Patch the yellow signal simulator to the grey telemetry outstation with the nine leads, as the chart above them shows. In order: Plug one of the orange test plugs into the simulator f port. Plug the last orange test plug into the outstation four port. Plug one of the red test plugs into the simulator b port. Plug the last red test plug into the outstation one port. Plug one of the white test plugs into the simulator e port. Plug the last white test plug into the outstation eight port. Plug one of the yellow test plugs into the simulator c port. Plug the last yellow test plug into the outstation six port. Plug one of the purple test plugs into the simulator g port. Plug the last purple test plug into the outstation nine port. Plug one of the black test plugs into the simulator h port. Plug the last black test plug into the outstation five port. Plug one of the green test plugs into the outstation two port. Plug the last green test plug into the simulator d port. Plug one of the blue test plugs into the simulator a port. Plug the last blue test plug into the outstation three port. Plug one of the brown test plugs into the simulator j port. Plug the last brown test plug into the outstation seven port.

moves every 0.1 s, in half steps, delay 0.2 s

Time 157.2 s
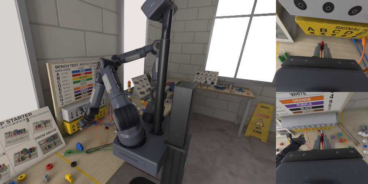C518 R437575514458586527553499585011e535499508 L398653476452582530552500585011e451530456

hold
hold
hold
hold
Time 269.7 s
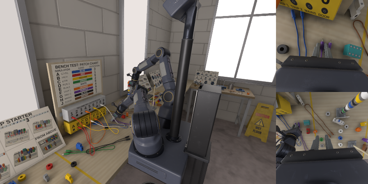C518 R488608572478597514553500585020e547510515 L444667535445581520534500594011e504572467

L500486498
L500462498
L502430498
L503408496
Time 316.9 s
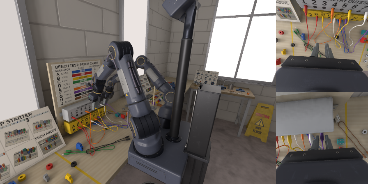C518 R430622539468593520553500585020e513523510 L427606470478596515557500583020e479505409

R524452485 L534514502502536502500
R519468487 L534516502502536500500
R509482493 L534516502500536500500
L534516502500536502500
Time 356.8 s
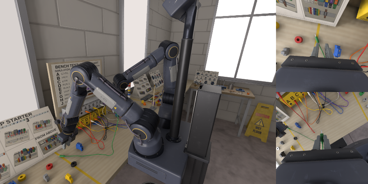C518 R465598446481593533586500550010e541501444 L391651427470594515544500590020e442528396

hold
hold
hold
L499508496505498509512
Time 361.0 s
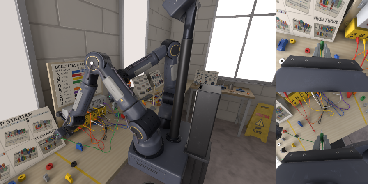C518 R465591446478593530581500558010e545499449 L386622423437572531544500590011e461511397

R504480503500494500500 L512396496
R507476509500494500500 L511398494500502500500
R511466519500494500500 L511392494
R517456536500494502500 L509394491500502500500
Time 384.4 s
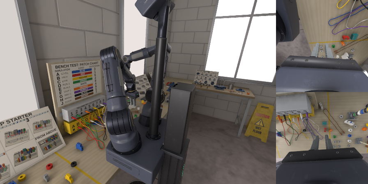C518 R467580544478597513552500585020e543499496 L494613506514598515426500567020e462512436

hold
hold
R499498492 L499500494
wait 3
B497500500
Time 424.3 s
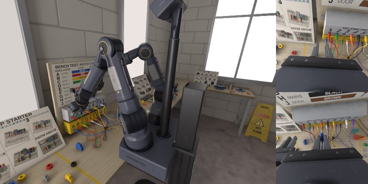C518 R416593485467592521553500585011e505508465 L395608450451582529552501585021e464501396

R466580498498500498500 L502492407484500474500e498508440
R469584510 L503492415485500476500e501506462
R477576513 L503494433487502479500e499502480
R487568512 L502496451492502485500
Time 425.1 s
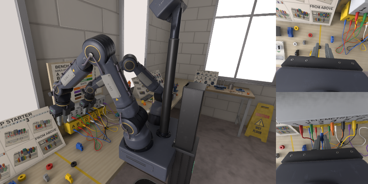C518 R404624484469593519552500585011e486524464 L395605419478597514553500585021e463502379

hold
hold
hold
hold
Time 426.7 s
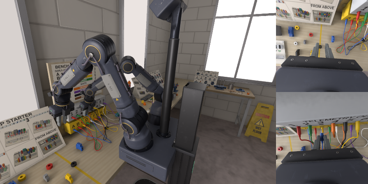C518 R402626485468593519552500585011e484526465 L395605419478597514553500585021e463502379

R493498507
R495500507500502500500
R493498505
R495498505
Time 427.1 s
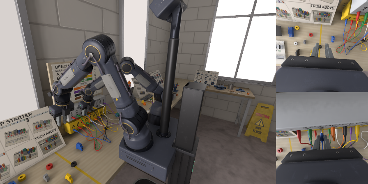C518 R400626487469593519553500585011e483527466 L395605419478597514553500585021e463502380

R497498504
hold
hold
hold
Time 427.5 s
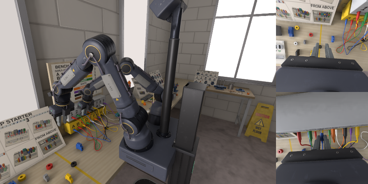C518 R399626487469593519553500585011e482528467 L395605419478596514553500585021e463502380

R493498507
R487498510
R485498512
R483498512
R478498515
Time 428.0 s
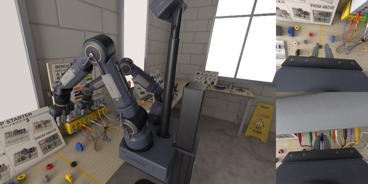C518 R398626488470593519553500585011e481529468 L395605419478596514553500585021e463502380

R476498517
R480498515
R483498512
R493498507
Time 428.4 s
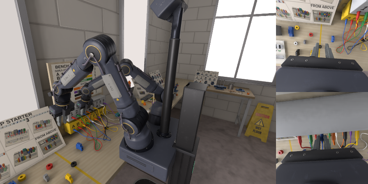C518 R397626488471594519553500585011e480531469 L395605419477596514553500585021e463502380

R502498502
R504498499
hold
hold
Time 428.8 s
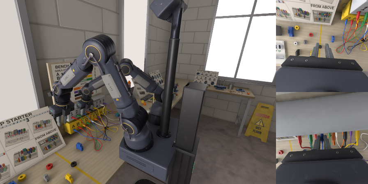C518 R397626488469593519553500585011e481529468 L394605419478597514553500585021e463502380

R502498500500500500510
R502498500500500500509
hold
hold
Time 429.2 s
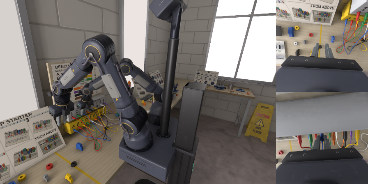C518 R397626488469593519553500585011e481529468 L395605419478597514553500585021e463502380

R504494499 L504496501
R512474496 L509492509500508500500
R523452491 L519488520500518500500
R537432487500502500500 L526484527500526500500
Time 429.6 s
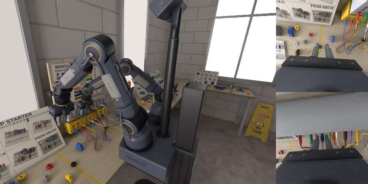C518 R397625488469593519553500585020e482528467 L395605420478597514553500585021e464502379

R549424488500508500500 L530480532500532500500
R553446503500520500500 L533480536500534500500
R553476521500532500500 L533480538500536500500
R553494531500536500500 L533478538500536500500
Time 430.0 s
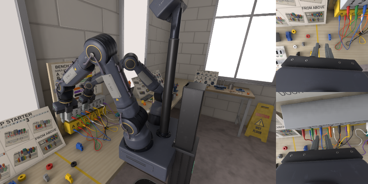C518 R405611485469593520557500582020e492517464 L400601426481597518570500572021e466502378

R549500532500536500500 L533478536500536500500
R549500534500536500500 L533478536500536500500
R549500534500536500500 L533478536500536500500
R549500534500536498500 L535478538500536500500
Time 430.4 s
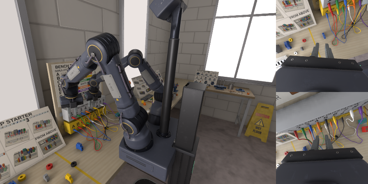C518 R416610492476593528577501564020e497515460 L407597434487597522587500550021e467501377

R549500532500536498500 L533480536500534500500
R549500532500536500500e506502481 L533480536500534500500
R549498532500536500500 L535480536500536500500
R549498532500536500500 L535478534500536500500
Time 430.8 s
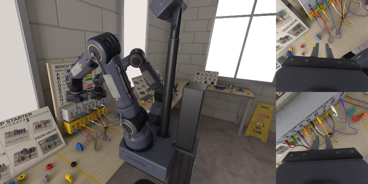C518 R426610499485593533592500540020e499514457 L414593442493597525597500524021e468501377

R549498532500536500500 L533478534500534500500
R551500532500536500500 L535480536500536500500
R549500532500536500500 L535480536500536500500
R549498532500536500500 L533478536500534500500
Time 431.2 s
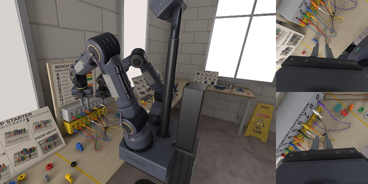C518 R437610506495593536599501513020e500514455 L421588449500597526600500497021e467501379

R548498530500536500500 L533480534500534498500
R548500530498536500500 L532480532500534498500
R548500530498536500500 L532480532500534500500
R551498532500536500500 L528482529500530500500
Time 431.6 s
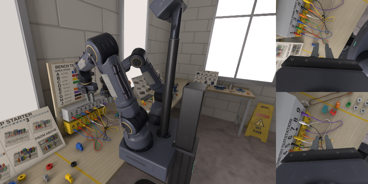C518 R448610514505594535598501482020e500514455 L429584458509597524595499467021e465502382

R548498530500536500500 L523486521500524500500
R548500528500536500500 L518490516500518500500
R548500528500536500500 L514492512500512500500
R548500528500536500500
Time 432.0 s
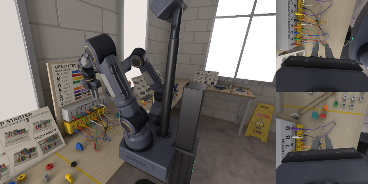C518 R457610520514594532591501459020e499514457 L433581462513597522587499451021e463502384

R548500530500536500500 L504498501
R548502530500536500500
R548510528500536500500
R548530528500536500500
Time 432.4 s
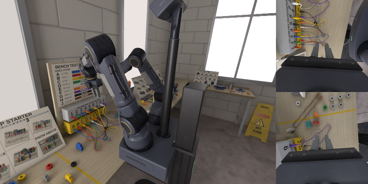C518 R467610526522594527576501436020e498514460 L434580464514597521585499448021e462502385

R546550528500534500500
R544568527498534500500
R540580525498532500500
R535576522500526502500
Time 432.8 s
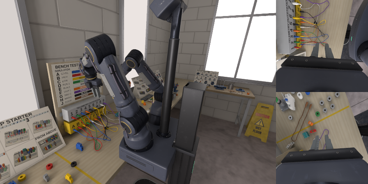C518 R478619532528594520556501417020e490519466 L434580464514597522585499448021e462502385

R530564516500522502500
R524546511500518500500
R515530508500510500500
R506514503500504502500
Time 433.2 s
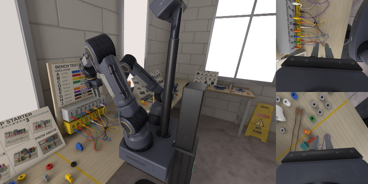C518 R485635537532594513538500408020e482527475 L434580464514597522585499448021e463502385

R502502500
hold
R502498500
hold
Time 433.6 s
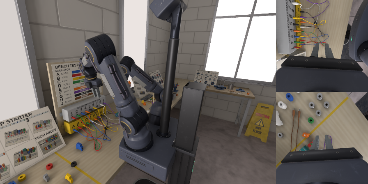C518 R486638538531594512535500406020e481528476 L434580464514597522585499448021e463502385

hold
B501497500
B504487500
B507473500
B509460500
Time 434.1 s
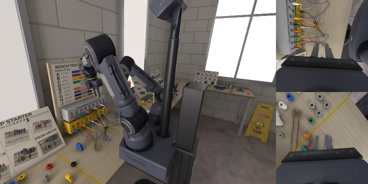C518 R486637539531594512535501406020e482528478 L434580465514597522585499448021e463502387

B511450500
B513444500
R502500500 B513443501
B513445501
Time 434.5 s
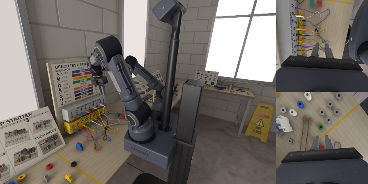C518 R493638560531594512535500406020e489528499 L442580486514597521585499448021e470502407

B512450500
B509460500
B506473500
B503486500
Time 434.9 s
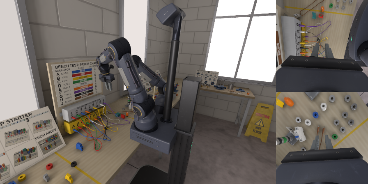C518 R500638582531594512535500406020e496528520 L449580508514597521585499448021e477502428

hold
hold
hold
hold
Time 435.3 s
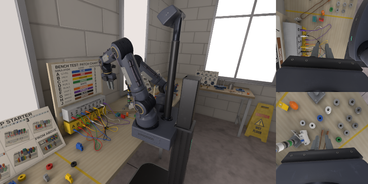C518 R501637584531594512535500406020e497527523 L449580510514597522586499448021e478502431

R504520501
R504538501
R504548503
R504548501500502500500
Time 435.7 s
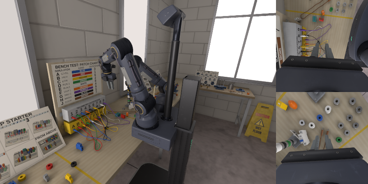C518 R501642584531594512535500406020e495530524 L450580510514597522585499448021e478502431

R504538501
R504526501500500500500
R502514500
hold
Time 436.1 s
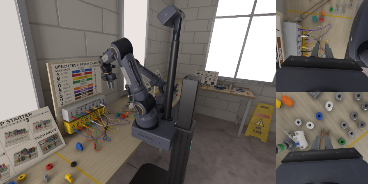C518 R502651585532594512535500406020e491536528 L450580510514597522585499448021e478502431

R502498500
hold
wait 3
R500510500504500487504
R498520498509500477500
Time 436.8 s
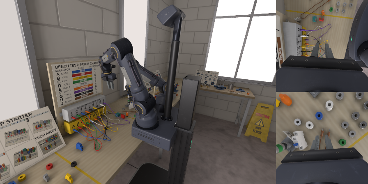C518 R502651585532594512535500406020e491536528 L450580510514597522585499448021e478502431

R496526497511500472500
R496526499510500470500
R498524498510500470500
R498522498511500474500
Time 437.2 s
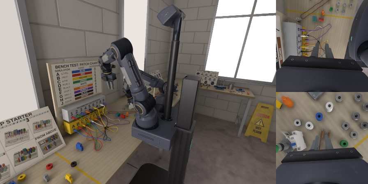C518 R501656585548586517534500406020e484552520 L449580510514597522585499448021e478502431

R502524500509500479500
R508526503506500483500
R517524506503500490500
R519522506
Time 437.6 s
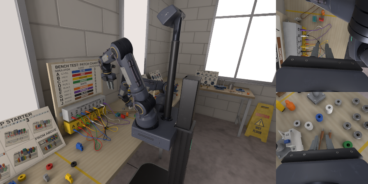C518 R501662585564573523534500406024e481566516 L449580510514597522585499448021e478502431

R519520506
R515514504
hold
hold
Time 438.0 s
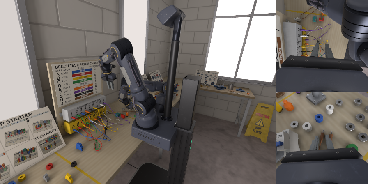C518 R504666586565572523534500406024e480570517 L450580510514597522585499448021e478502431

R502500502
hold
R502500500502500500476
hold
R502500500500500500500
hold
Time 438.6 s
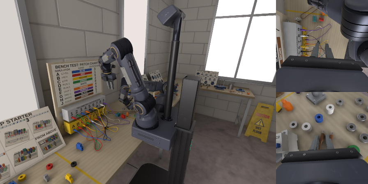C518 R504666586565572524534500406024e480570517 L449580510514597522585499448021e478502431

R502500502
hold
R502496500
R504474499500504500500
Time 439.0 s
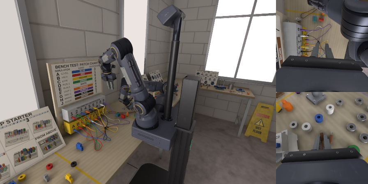C518 R504666586565572524534500406011e480570517 L449580510514597522585499448021e478502431

R504448499500508500500
R500420498498512502500
R498404498499514506500
R496396499497512510500
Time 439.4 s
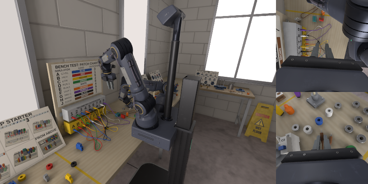C518 R504656586566573520529500404011e481562517 L449580510514597522585499448021e478502431

R494396499496510515500
R492394499495510521500
R488398502493508525500
R486396502495508527500e555410501
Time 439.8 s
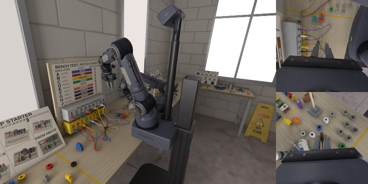C518 R503633586558580513521500402011e488542517 L450580510514597522585499448021e478502431

R486396502496508529500e558418498
R486398502496508529500
R486396502495508527500
R486398502495508527500
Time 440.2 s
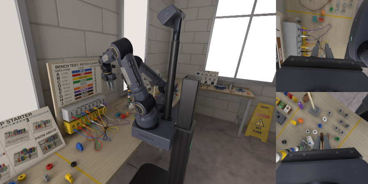C518 R499613586542591507516500401011e502522517 L450580510514597522585499448021e478502431

R484398502495506527500 L504502501
R482394504498506529500 L516514518500506500500
R485400506497504527500 L531528536502516500500
R484416514497490521500 L543542555502522500500
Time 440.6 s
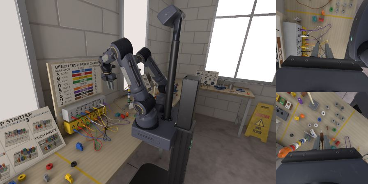C518 R495587587519598502510500401011e518509518 L451581512514597521585499447021e477502433

R482436520498476512500 L553552570502526500500
R483466524501468504500 L558558575502528498500
R487490524500466500500 L558558575504530497500
R489498524502464498500 L558558573504530497500
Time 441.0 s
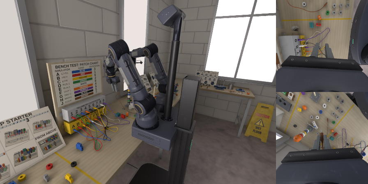C518 R492574590509600502521500402011e525504522 L460591524518596520575499434021e470506445

R491500523501464496500 L558558573504530497500
R491500523503464496500 L558558573502530500500
R491500523504464497500 L558556571502528500500
R489500524502464498500 L560556571504528497500
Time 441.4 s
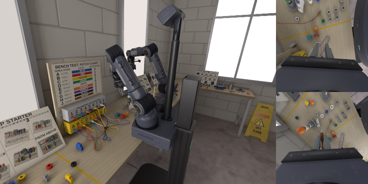C518 R489574596510599505547500412011e525504527 L472604540525596516557499418021e464514464

R489500524501466496500 L556558571504528497500
R489500524503464496500 L556560573502528498500
R489500522504464497500 L558558573502530498500
R489500522504464497500 L558558571502530498500
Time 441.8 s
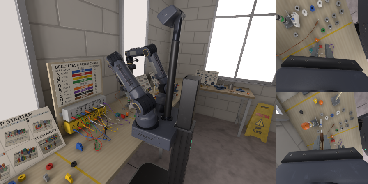C518 R486574601511599510569500428011e524505532 L485617557529595511538499408021e463526484

R489498524504464497500 L553562568502528498500
R489498524504464499500e494506513 L546572557502522498500
R488500520504466499500e495504511 L536580544502518498500
R488498518504470499500 L524580527502512498500
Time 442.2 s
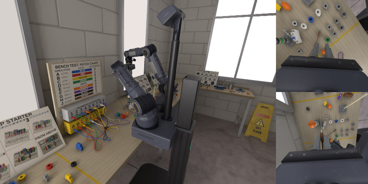C518 R483574607509598515586500449011e524506535 L497631572533594505517499401021e468543502

R492498513504476499500 L509570511502504500500
R495498509504482499500 L502554502
R497498504502488500500 L500538498
L500518498502500500500
